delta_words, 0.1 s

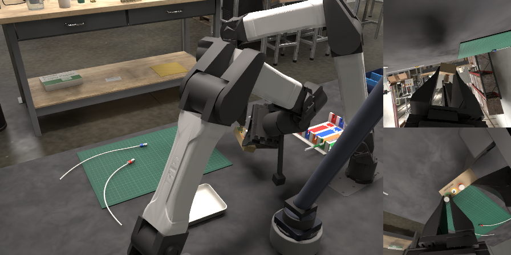R 138 489 869, -5 100 -6, -22 -8 -97, 11. L 151 524 801, -39 55 73, -91 -36 -21, 31. Camera 581, 0 51 86, 100 1 0

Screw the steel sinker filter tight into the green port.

R away 1 tipnear 5 cw 13 close 4 L right 0 tipaway 0 close 10
